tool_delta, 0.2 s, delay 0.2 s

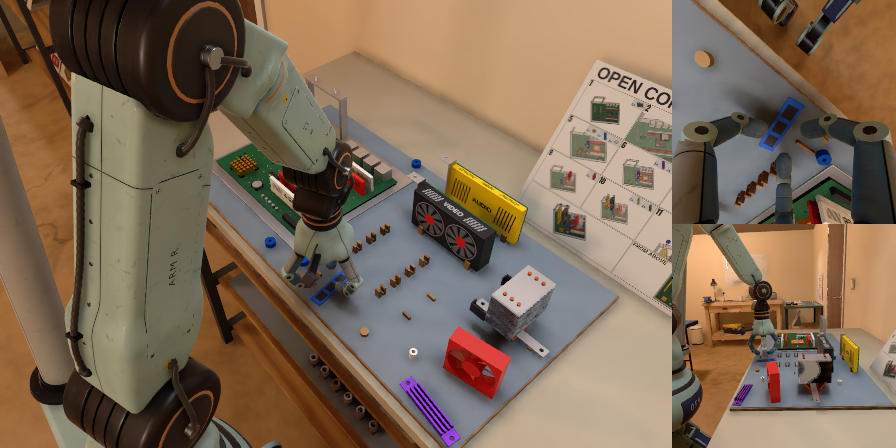R -39 697 552, 0 100 1, -75 0 67, 40, tips 0 -28 133, 24 14 132, -25 14 132. Base. Camera 726, -3 71 70, 100 4 0

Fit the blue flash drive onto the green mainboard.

R500500508500501501499t500499500i500500500m500500500 B500500500
